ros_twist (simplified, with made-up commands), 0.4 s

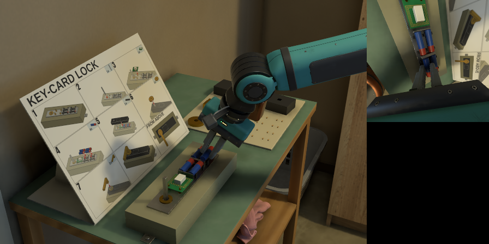R 659 185 76, 42 -3 -91, 90 -8 42, 13. Camera 321 1074 701, 36 -79 -50, -92 -40 -2

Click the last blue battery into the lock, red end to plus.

twist: {linear: {x: 0.002, y: -0.001, z: -0.016}, angular: {x: 0.00, y: 0.00, z: 0.00}}
gripper: {position: 0.000}
